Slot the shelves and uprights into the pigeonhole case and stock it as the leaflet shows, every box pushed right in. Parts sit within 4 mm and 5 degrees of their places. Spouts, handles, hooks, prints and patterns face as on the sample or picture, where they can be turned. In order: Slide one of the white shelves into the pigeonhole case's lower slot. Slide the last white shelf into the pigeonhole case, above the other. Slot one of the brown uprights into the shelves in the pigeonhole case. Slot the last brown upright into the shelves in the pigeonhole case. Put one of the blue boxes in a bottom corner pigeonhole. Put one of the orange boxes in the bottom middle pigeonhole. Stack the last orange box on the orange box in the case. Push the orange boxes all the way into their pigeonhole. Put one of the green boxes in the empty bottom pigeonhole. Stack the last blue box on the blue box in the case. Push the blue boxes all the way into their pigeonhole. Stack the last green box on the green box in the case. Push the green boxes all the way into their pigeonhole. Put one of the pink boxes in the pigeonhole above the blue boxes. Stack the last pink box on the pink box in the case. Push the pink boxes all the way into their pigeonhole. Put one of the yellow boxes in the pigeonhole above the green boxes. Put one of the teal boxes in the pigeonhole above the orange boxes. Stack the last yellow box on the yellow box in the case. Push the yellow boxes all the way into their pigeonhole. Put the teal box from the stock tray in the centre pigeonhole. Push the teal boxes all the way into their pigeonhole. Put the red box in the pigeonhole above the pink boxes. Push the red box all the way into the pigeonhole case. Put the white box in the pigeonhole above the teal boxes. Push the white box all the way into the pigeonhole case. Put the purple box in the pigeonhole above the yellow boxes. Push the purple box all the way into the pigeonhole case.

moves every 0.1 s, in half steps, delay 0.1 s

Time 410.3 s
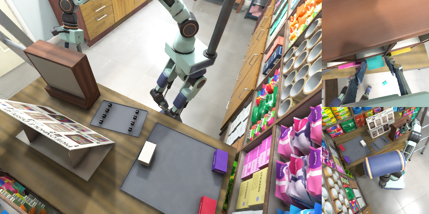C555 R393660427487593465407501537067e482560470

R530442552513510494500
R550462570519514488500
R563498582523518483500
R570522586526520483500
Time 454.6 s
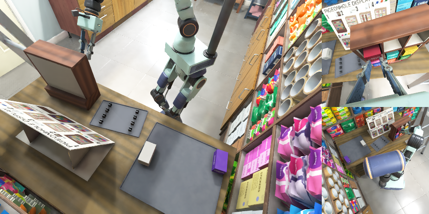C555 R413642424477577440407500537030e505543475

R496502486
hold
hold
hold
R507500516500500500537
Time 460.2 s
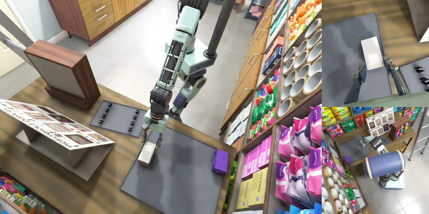C555 R499693326487593465407500536052e535566409

R500462500
R499430506
R497412517
R491414548
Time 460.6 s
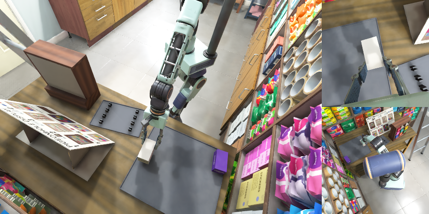C555 R499682327487593465407500536052e536562412

R484438581499498497500
R477456597
R471464603499498495500
R470472605500498493500
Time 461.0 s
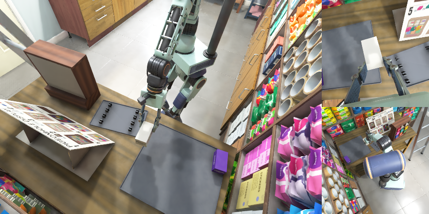C555 R496669344488593464406502535052e535549428

R465474605500498493500
R461476604500498493500e482468575
R459478601499496495500e488474569
R456480601499496495500e491480564
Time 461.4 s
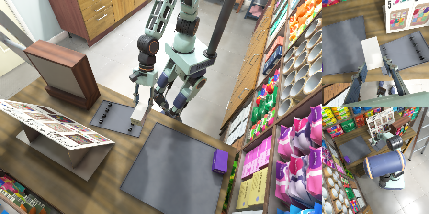C555 R488663367494592462406507533052e529540446

R452480599500498493500
R449480597500498493500
R445480595
R443480596499500497500
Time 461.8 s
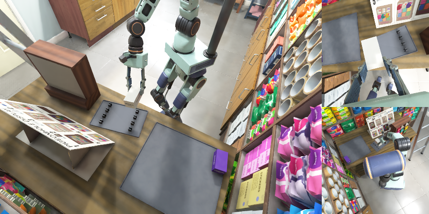C555 R478659388499592461406512531052e528536459

R440478592
R438480589
R434478587
R431478585502502504500
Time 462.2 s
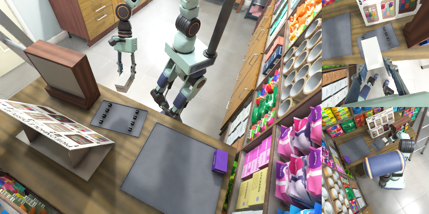C555 R465654408500592460406513531052e528535466

R427478583504502505500
R424478576504502505500
R421476574503504506500
R417476572503504506500
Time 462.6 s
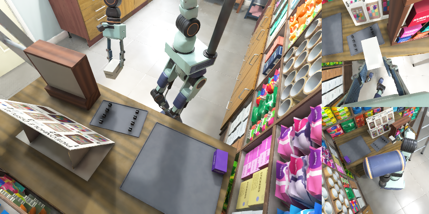C555 R449649426497592462406510532052e524536468

R416474567503504506500
R411474562502504508500
R407472557502504508500
R402472550503502506500
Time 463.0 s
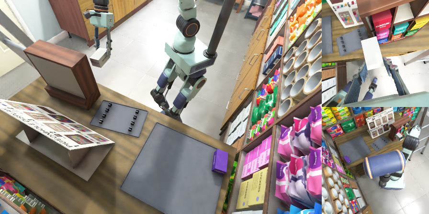C555 R430644440491593463406505535052e516538469

R398472541503502506500
R398472525
R406474511500502504500
R430482494
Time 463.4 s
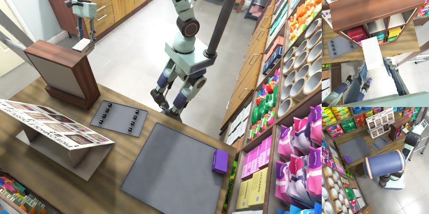C555 R409638448489593465407502536052e503544469

R456488484501502503500
R482494487
R496498495
hold
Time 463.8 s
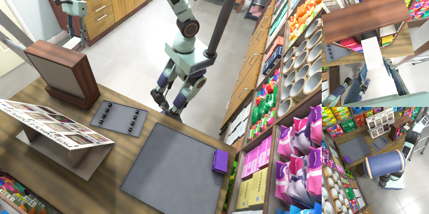C555 R400636446488593466407501536052e495549467

hold
hold
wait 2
R495502488e495506488
R490504473498500499500
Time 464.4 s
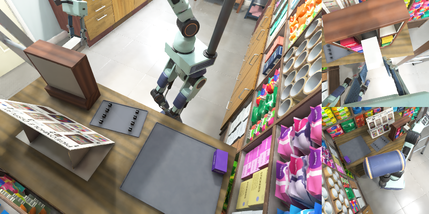C555 R400636446487593466407500536052e495549467

R485504454
R479502444
R477500439
R478500441
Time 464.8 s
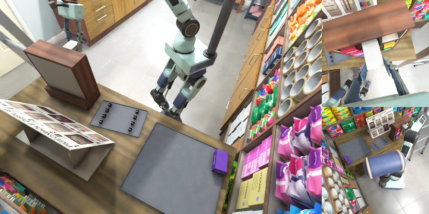C555 R397637437488593465407501536052e492552463

R484502456
R489506471
R495510485
R497510494
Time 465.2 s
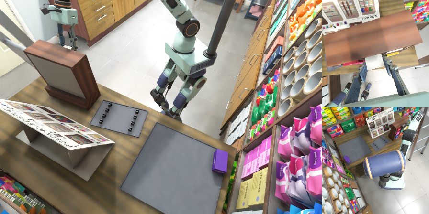C555 R393638427488593466407501536052e489556459

hold
hold
hold
R502500501500500500510
